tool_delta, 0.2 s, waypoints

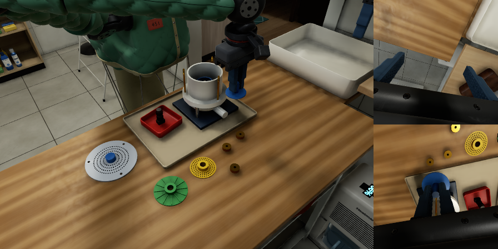R 107 414 578, 1 100 0, -81 1 -59, 13. L 408 283 614, 0 100 0, 75 0 67, 110. Camera 604, -3 69 73, 100 5 0

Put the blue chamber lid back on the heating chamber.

R442492476500499500494 L500500500
